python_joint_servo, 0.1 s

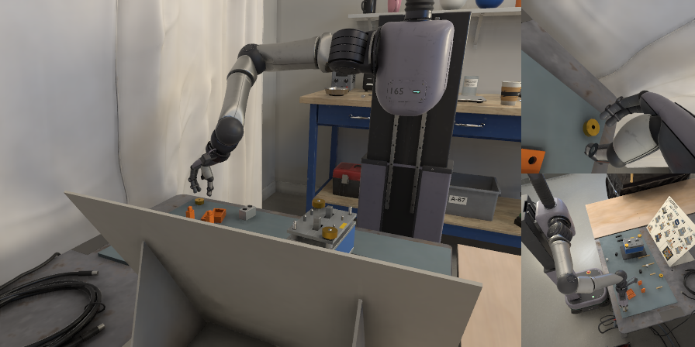R joints 113 92 31 108 46 81 -46, 311 -479 786, -1 1 -100, -20 -98 0, 34, tips 12 16 105, 20 63 105, 5 63 105, -8 34 55. Torso joints 776. Base. Camera 1099 101 1146, -85 -43 -31, -45 89 0
arm.servo_j([1.975, 1.607, 0.549, 1.888, 0.800, 1.405, -0.808])
arm.gripper.move(0.034)
arm.move_thumb(0.012, 0.016, 0.105)
arm.move_index(0.020, 0.063, 0.105)
arm.move_middle(0.005, 0.063, 0.105)
arm.move_ring(-0.008, 0.034, 0.055)
torso.move(0.776)
base.move(0.000, 0.000, 0.000)

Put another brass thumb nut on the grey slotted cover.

arm.servo_j([1.971, 1.688, 0.559, 1.877, 0.701, 1.339, -0.929])
arm.move_thumb(0.013, 0.016, 0.105)
